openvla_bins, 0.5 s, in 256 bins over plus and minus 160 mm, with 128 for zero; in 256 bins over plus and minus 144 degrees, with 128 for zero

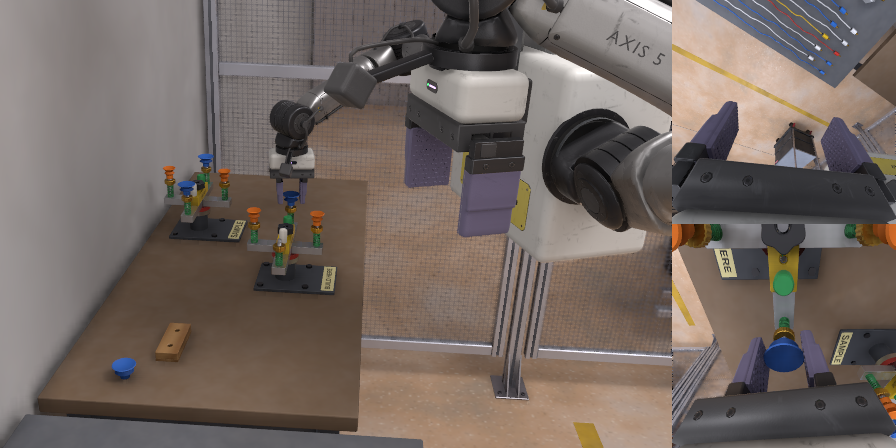R -99 -62 1600, -4 92 40, -99 1 -13, 37. L 94 -25 577, -4 92 40, -29 -39 87, 94. Base. Camera 1592, 4 -92 -40

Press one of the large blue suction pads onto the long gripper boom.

128 130 128 128 128 128 1 128 128 128 128 128 128 255 128 128 128
